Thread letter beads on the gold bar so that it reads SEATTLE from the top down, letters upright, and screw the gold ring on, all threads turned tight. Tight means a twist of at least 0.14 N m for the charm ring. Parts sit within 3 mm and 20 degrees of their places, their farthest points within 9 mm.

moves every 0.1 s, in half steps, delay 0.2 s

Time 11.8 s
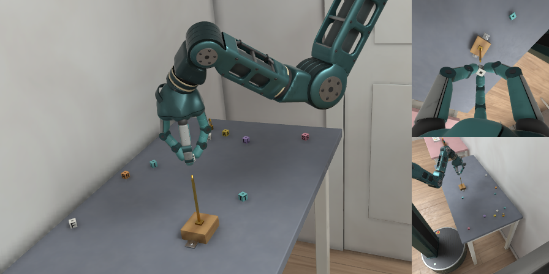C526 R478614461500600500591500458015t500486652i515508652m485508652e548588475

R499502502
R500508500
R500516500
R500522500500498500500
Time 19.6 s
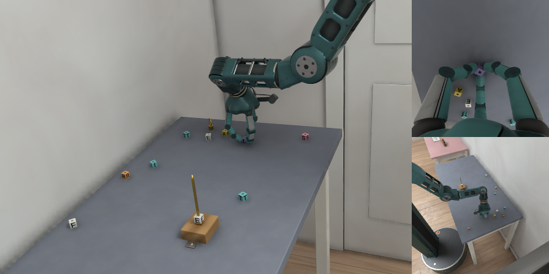C526 R510659565500600500438500421015t500485652i514508652m486508652e554589515

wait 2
R499482497
R497462490500498500500
R490448468500486500500
R484442439500470500500
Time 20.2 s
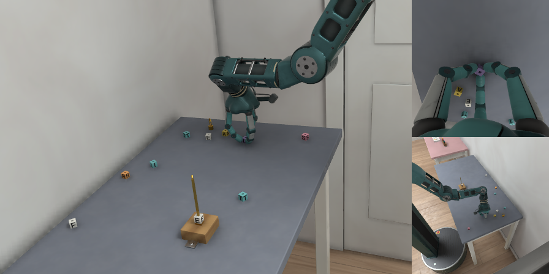C526 R510656565500600500438500421015t500485652i514508652m486508652e554590515

R476442412500456500500
R471446397500446500500
R468452389498440499500
R468454389498440499500
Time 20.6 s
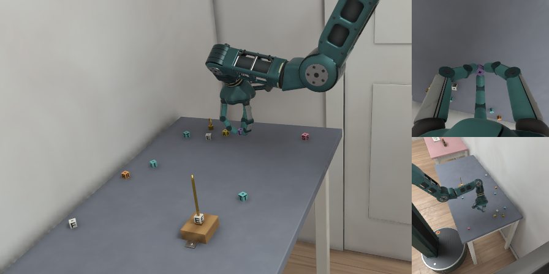C526 R506644551500600501459500409015t500485652i514508652m486508652e559594505

R468456389498440499500
R468456389498440499500
R468456389498440499500
R468454389497440501500
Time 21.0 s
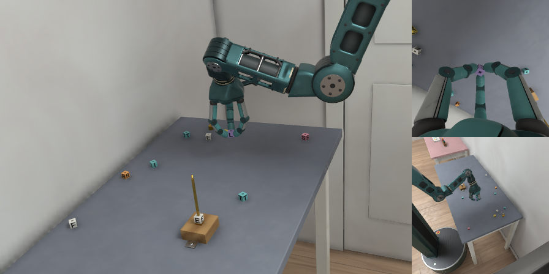C526 R498633524500600501509500400015t500485652i514508652m486508652e561596496

R468454389499442502500
R468454389500442500500
R468456389498440499500
R468456389498440499500
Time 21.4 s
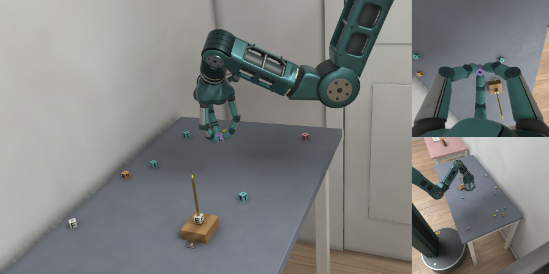C526 R490623500500600501551501414015t500485652i514508652m486508652e558595489

R467464387498442499500
R467472387497444501500
R471486397497452501500
R474496411498464499500
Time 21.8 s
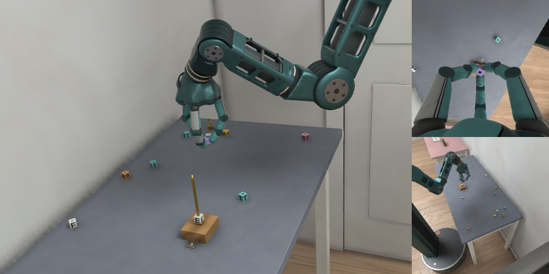C526 R484616479500600501579500439015t500485652i514508652m486508652e552592481

R482504434498480499500
R487506458
R493504480499498502500
hold
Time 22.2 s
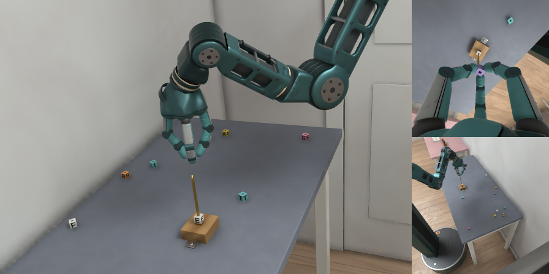C526 R479615462501600500591500459015t500485652i514508652m486508652e549589475

hold
hold
hold
hold
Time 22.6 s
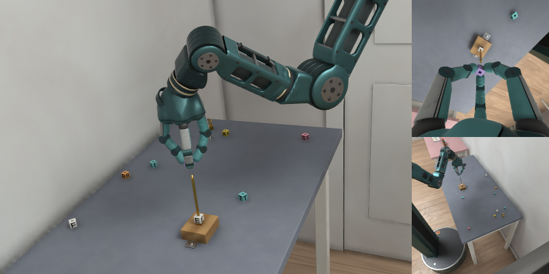C526 R478616460500600500591500459015t500485652i514508652m486508652e549589475

R500510500
R502520501
R502522501
R500520500
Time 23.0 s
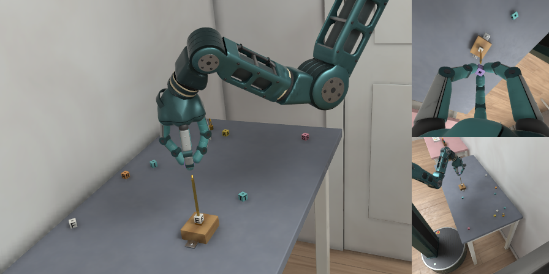C526 R478618461500600500591500459015t500485652i514508652m486508652e549589475

R500520500
R500522500
R500522500
R500524500
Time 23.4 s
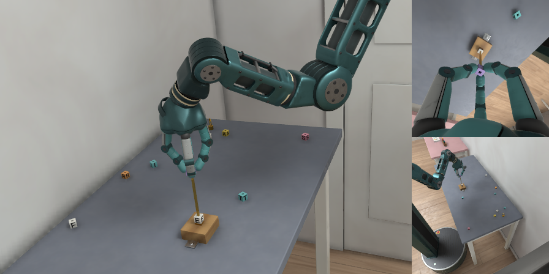C526 R478622461500600500591500459015t500485652i514508652m486508652e551590476

R500534500
R500546500
R502560501
R502568501
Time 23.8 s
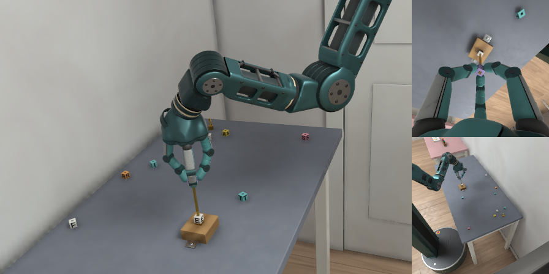C526 R478631460500600500591500459015t500485652i514508652m486508652e553591477

R500566500
R500560500
R500544500
R500528500
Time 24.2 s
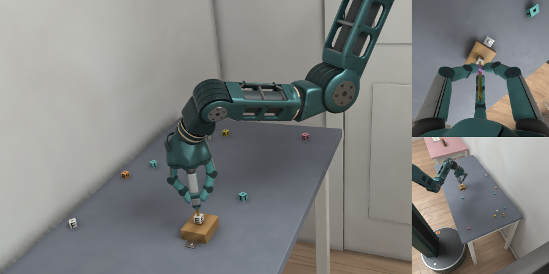C526 R478645461500600500591500459015t500485652i514508652m486508652e555592478

R500512500
Rt500502499i493497496
hold
hold
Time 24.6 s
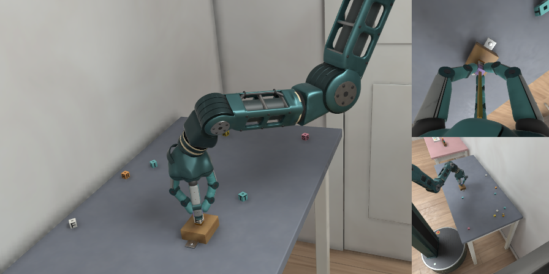C526 R478647461500600500591500459015t500485652i514508652m486508652e556593478

Rt500502500i497499499m503498499
Rt500501500i500500501m501500500
Rt500499500i501501500m499501500
Rt500498500i501501500m498501500
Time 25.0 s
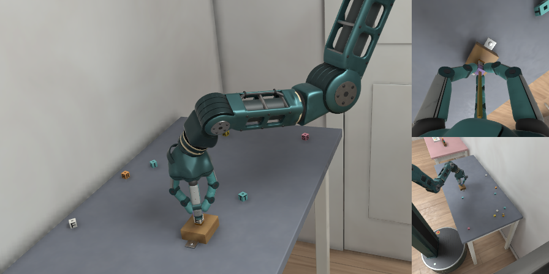C526 R478647461500600500591500459016t500484652i515508652m485509652e556593478

Rt500497500i502501500
Rt500497500i502501500m498501500
Rt500493500i506503500m495503500
Rm495503500
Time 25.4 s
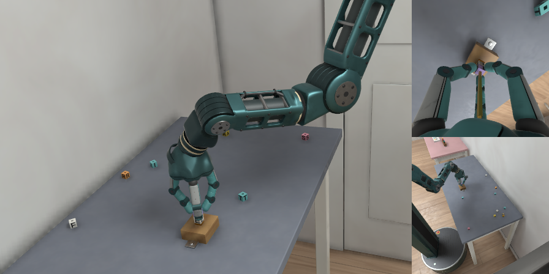C526 R478647460500600500591500459022t500481652i517510652m483510652e556593478

Rt500495500
hold
R500490500
R500470500
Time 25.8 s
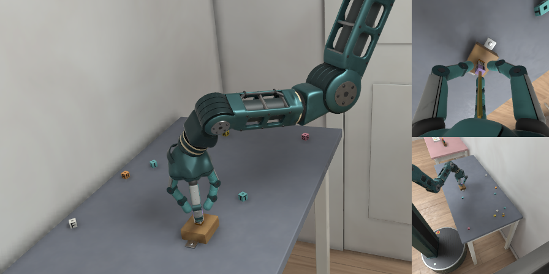C526 R478647460500600500591500459032t500475652i521512652m479512652e556593478

R500444500
R500416500
R500400500500504500500
R502396501500510500500
